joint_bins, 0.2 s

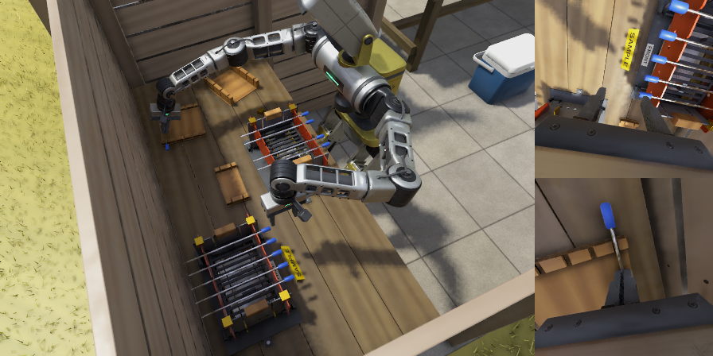R joints 85 24 -97 31 -90 64 -72, 678 -319 31, 30 -5 -95, 94 -16 31, 4. L joints 109 57 -95 86 -81 101 -63, 475 337 206, 0 0 -100, 100 -5 0, 60. Torso joints 327. Base. Camera 688 748 1096, -22 -51 -83, -90 44 -4

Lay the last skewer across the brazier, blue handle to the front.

142 138 128 150 127 141 135 0 128 128 128 127 128 128 128 140 128 128 128 128
